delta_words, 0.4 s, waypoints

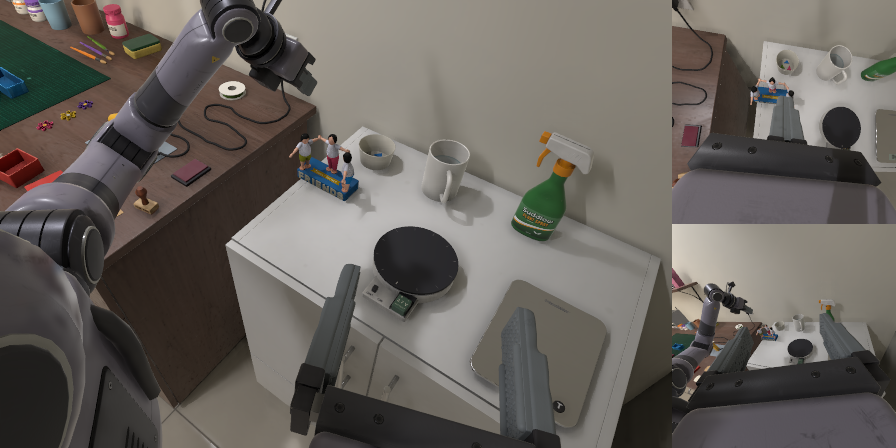R 66 233 139, 25 9 97, 97 4 -25, 94. L -34 391 664, 42 76 50, 77 -1 -63, 0. Camera 683, 3 74 67, 100 -4 0

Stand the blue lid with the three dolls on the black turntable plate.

L left 4 down 8 away 10 tipnear 1 ccw 3 tipleft 2
